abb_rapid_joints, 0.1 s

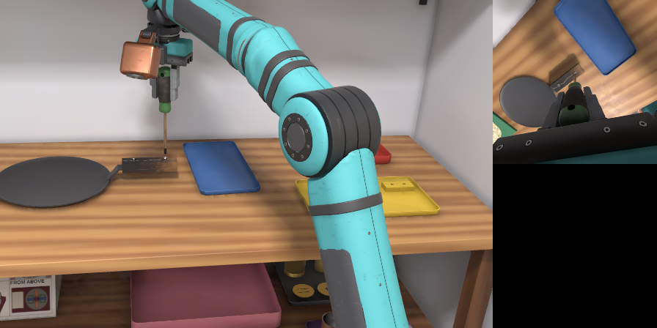R joints -36 22 60 -1 96 -133, 720 478 211, 3 0 -100, -19 -98 0, 32. Camera -545 247 636, 91 3 -42, 6 -100 6
MoveAbsJ [-36.2,22.3,60.3,-1.2,95.9,-133.1], vmax, fine, tool0;
g_MoveTo 31.5;

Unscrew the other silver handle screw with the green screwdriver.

MoveAbsJ [-36.4,22.9,59.3,-1.8,97.2,-97.0], vmax, fine, tool0;
g_MoveTo 21.9;
